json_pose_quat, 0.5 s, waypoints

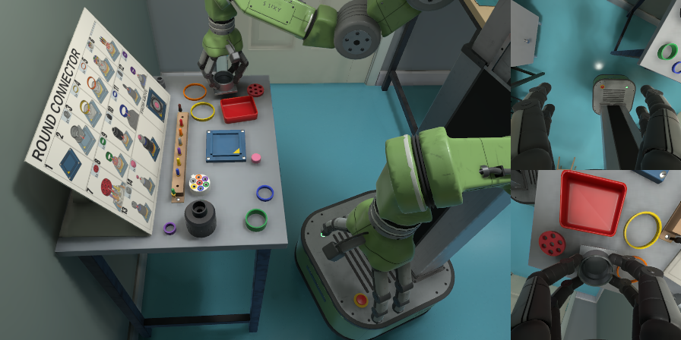R 401 -414 49, 0 0 -100, 100 4 0, 36, tips 19 -26 146, 18 26 146, -18 26 146, -18 -26 146. L 404 200 176, 0 0 -100, 0 -100 0, 126, tips 18 74 147, 18 -74 147, -18 -74 147, -18 74 147. Base. Camera 667 343 749, -26 -52 -81, -92 40 4
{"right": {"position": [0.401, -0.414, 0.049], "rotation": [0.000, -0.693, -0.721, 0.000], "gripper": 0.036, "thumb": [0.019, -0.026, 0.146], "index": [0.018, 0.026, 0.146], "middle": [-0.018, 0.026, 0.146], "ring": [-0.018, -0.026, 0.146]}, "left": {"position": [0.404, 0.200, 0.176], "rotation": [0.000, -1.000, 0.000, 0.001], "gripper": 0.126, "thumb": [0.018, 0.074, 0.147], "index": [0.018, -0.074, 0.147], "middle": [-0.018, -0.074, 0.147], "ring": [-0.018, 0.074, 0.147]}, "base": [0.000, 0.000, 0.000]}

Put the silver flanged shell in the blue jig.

{"right": {"position": [0.424, -0.350, 0.073], "rotation": [-0.001, -0.247, -0.969, 0.003], "gripper": 0.022, "thumb": [0.019, -0.010, 0.140], "index": [0.018, 0.002, 0.138], "middle": [-0.018, 0.002, 0.138], "ring": [-0.018, -0.002, 0.138]}, "left": {"rotation": [0.000, -1.000, 0.000, 0.000]}}
